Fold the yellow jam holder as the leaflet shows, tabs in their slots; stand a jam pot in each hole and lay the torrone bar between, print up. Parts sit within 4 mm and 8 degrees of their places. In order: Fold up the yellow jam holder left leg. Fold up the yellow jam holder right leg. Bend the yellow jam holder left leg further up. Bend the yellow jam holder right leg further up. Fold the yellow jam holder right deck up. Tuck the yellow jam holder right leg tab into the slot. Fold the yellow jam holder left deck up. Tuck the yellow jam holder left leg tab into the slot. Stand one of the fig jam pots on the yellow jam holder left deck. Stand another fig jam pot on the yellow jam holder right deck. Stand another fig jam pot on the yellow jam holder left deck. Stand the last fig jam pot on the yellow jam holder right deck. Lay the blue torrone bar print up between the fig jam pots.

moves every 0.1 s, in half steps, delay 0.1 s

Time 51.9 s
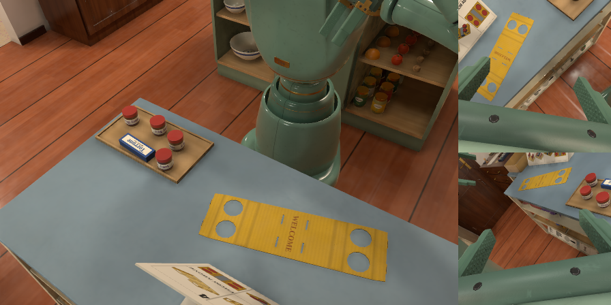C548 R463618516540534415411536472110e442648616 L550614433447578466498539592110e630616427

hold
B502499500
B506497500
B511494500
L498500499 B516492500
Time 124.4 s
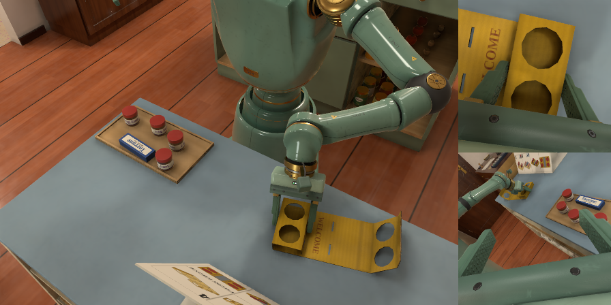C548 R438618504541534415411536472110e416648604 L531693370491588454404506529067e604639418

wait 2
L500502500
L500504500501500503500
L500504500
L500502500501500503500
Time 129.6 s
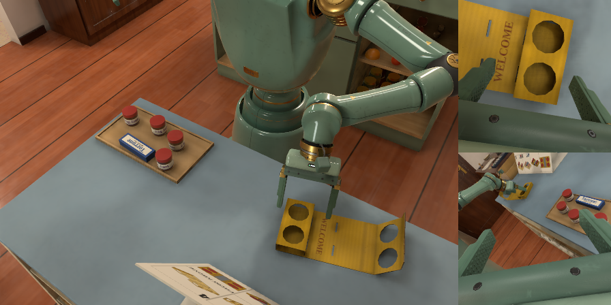C548 R438618504541534415411536472110e416648604 L541684376485586451405500530102e617627425

L582502523486500503504
L586504520486502503500
L587506519486502503503
L586510513489500503500e530434554
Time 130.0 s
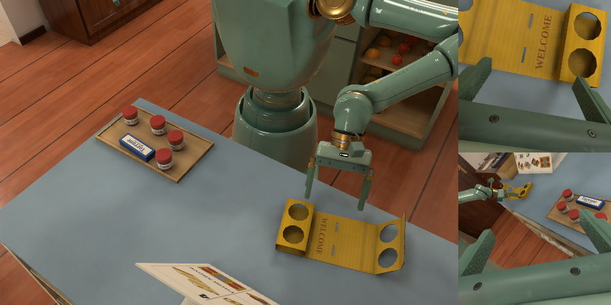C548 R438618504541534415411536472110e416648604 L559685380482579442405501530109e629609437

L584516505492500502500
L582522492494500501500
L577524486
L548516490
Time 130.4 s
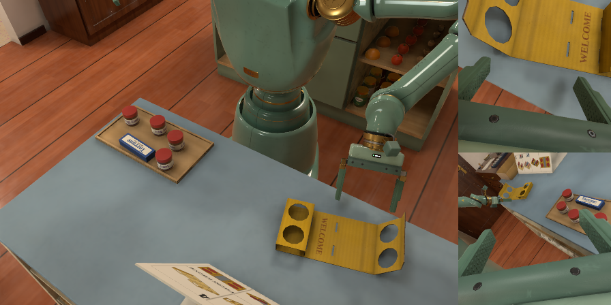C548 R438617504541534415411536472110e415648604 L577689379481577439405501530109e632601445

L518506497
hold
hold
L487502464
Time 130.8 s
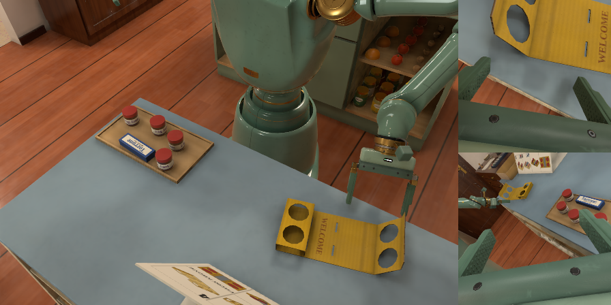C548 R438618504541534415411536472110e415648604 L579690379482577439405501530109e633600445

L477506434
L481516451498500499500
L492520483
L494514501498498499500
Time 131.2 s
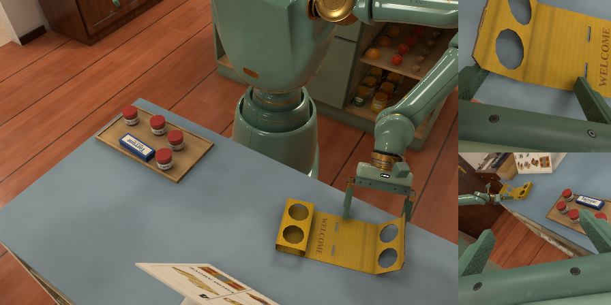C548 R438618504541534415411536472110e415648604 L575693370482576438405502530109e630606439

L490510505500500500487
L485512505
L488512504501500498483
L485512505503500499500
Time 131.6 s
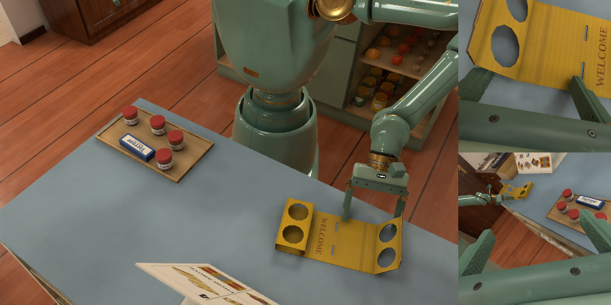C548 R438618505541534415411536472110e415648604 L573693371481576438405500530083e630608438

L488514504503500499488
L488516504502500501500
L496518502502500501489
hold
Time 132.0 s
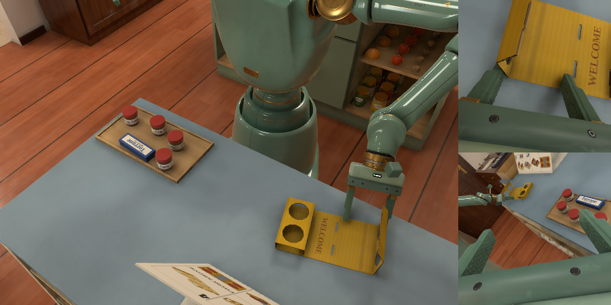C548 R438618505541533415411536472110e415648604 L571694371479575438404498530061e630608438

L499516502
hold
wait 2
L500514500502500489494
L500512500498500480491
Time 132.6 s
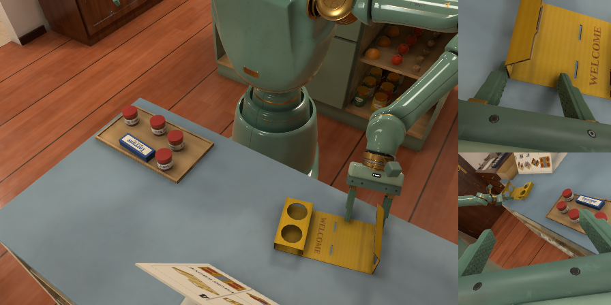C548 R438618505541533415411536472110e415648604 L571693371480575438404499529061e629609438

L497510501496500476500
L496510502498500477494
L494510501498500477500
L493510503496500479494
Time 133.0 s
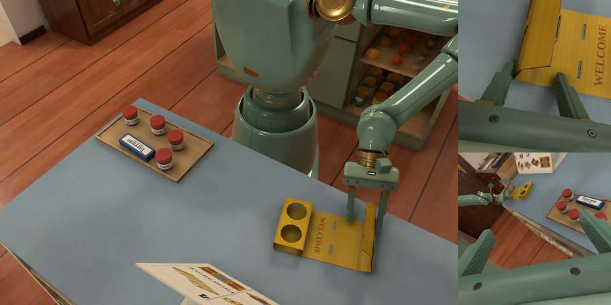C548 R438618505541534415411536472110e415648604 L571692371493575434406516529051e628612435

L492510505495500478500
L490512505496502476494
L488510504498502477500
L488512504499500478500
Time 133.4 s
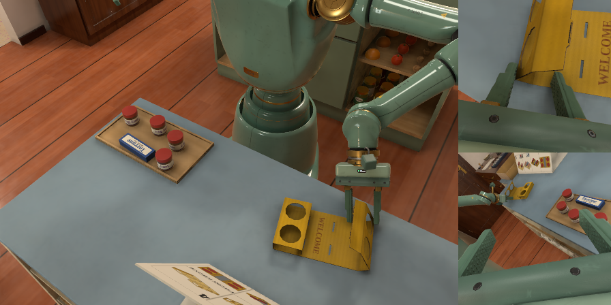C548 R438617505541534415411536472110e415648604 L570691371503572430409530527044e626617432

L491512504499500486500
hold
hold
hold
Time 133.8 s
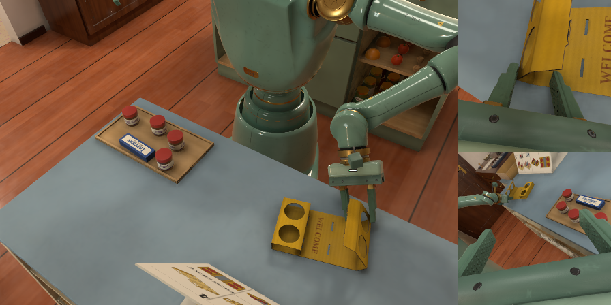C548 R438617505541534415411536472110e415648604 L569691371509570429411538526042e625619431

hold
L497512501508502514500
L500508500513502529500
L504502498512502533500
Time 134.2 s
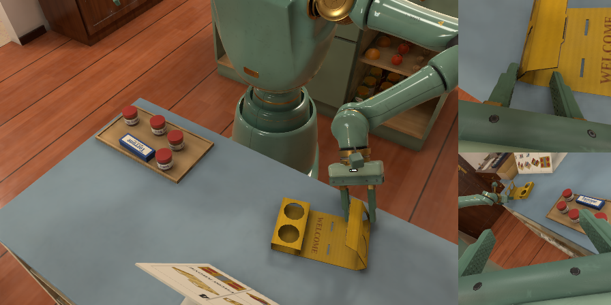C548 R438618505541534415411536472110e415648604 L569691371504572431409531528042e626616433

L502496497511502532524
L492494502507500523500
L482498506503500511522
L485512505499500497500
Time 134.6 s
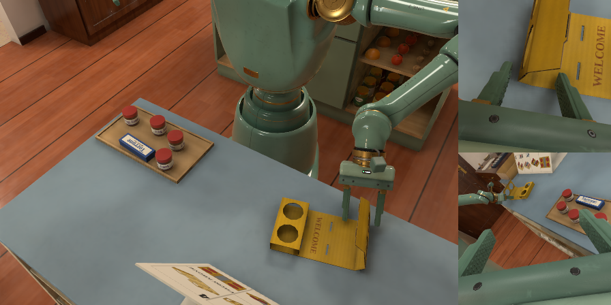C548 R438617505540534415411536472110e415648604 L568691371489576436405511529066e628611435

L493522503497500486487
L493516503495500478500
L492516505495500471489
L492516505496500472500
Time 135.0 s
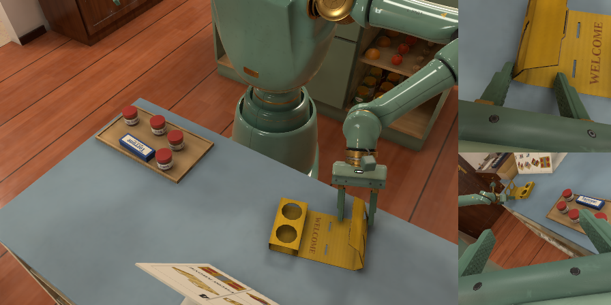C548 R438617505541533415411536472110e415648604 L566692372497574432407522529045e626618432

L492516505498500477500
hold
L496520502501502494500
L498520503
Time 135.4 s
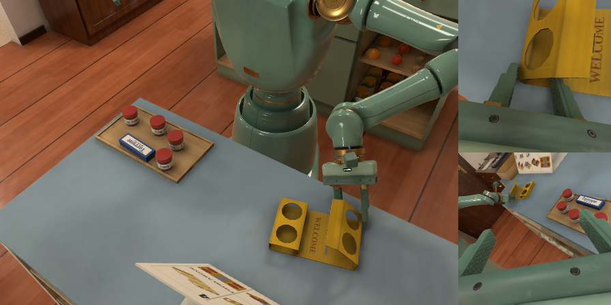C548 R438618505541533415411536472110e415648604 L565691372506571429410535527042e624622430

hold
L498518503
L500510500506502499500
L502502497508502503508
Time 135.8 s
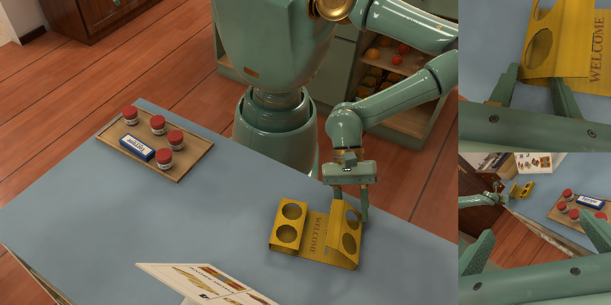C548 R438618505541534415411536472110e415648604 L565691372506570429410535527042e624621430

L508496495508502514500
L513490498508500521508
L516486519509500520500
L514484539509502515504e524456534
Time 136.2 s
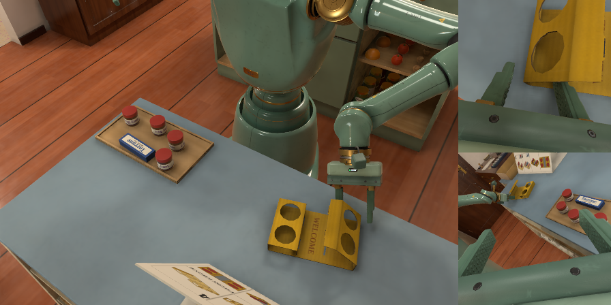C548 R438618504540534415411536472110e415648604 L567690372498575433407524529052e627613434

L508484536510502518500e519462533
L503484518514502523505e515462528
L499484506519502526500
L496482500519502526505
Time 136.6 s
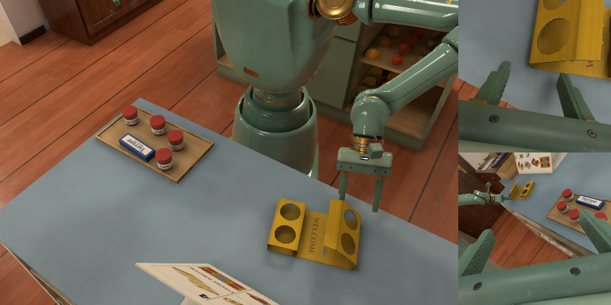C548 R438617504541534415411536472110e416648604 L568687378486579441405507532061e631605440

L494482499519502526500
L493482496520502529505
L495480497520502529500
L495478497518500528504
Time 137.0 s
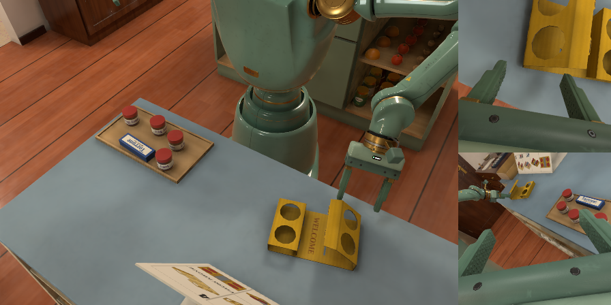C548 R438618504541534415411537472110e416648604 L567683378468583454407482532071e631599443

L494480491516500527500
L493482484516502524500
L487486471513502520500
L482490453509502515500
